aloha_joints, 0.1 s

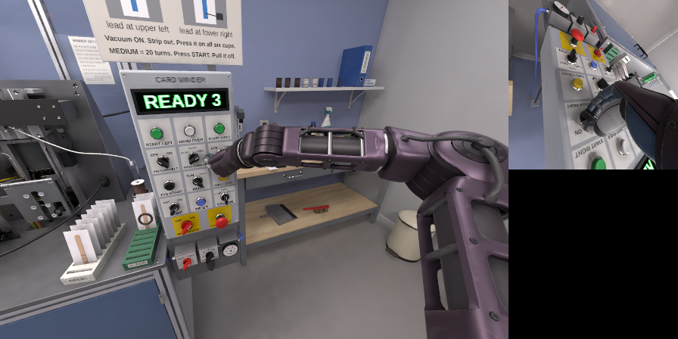R joints 129 48 -112 110 69 -37 -74, 595 -109 316, 100 0 0, 0 71 -71, 18, tips 13 24 105, 18 55 105, 3 55 106, -10 56 102, -23 57 92. Torso joints 623. Base. Head -20 26. Camera 137 -34 496, 85 -31 -44, -34 -94 0
[2.245, 0.829, -1.955, 1.920, 1.205, -0.648, -1.300, 0.23, 0.013, 0.024, 0.105, 0.018, 0.055, 0.105, 0.003, 0.055, 0.106, -0.010, 0.056, 0.102, -0.023, 0.057, 0.092, 0.623, 0.000, 0.000, 0.000, -0.350, 0.449]

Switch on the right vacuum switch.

[2.246, 0.829, -1.955, 1.920, 1.205, -0.648, -1.300, 0.12, 0.013, 0.029, 0.105, 0.018, 0.050, 0.105, 0.003, 0.049, 0.106, -0.010, 0.050, 0.102, -0.023, 0.052, 0.092, 0.623, 0.000, 0.000, 0.000, -0.349, 0.449]
